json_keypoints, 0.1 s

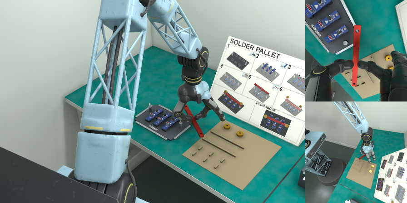R 696 77 75, 0 -1 -100, 71 -71 0, 8, tips 0 -18 158, 30 105 171, 0 13 161, -30 105 171. Camera -319 -404 1022, 67 43 -61, 50 -86 -6
{"arm": {"points": [696.5, 78.7, 194.6, 686.0, 87.3, 74.6, 706.0, 67.4, 74.7], "thumb": [0.0, -18.4, 158.2], "index": [30.3, 105.0, 171.3], "middle": [0.0, 13.2, 160.7], "ring": [-30.3, 105.4, 171.1]}}

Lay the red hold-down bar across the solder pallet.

{"arm": {"points": [708.7, 143.6, 193.4, 699.3, 148.1, 73.4, 716.6, 138.0, 73.4], "thumb": [0.0, -15.0, 156.3], "index": [30.3, 104.9, 171.4], "middle": [0.0, 9.6, 158.2], "ring": [-30.3, 106.2, 170.4]}}
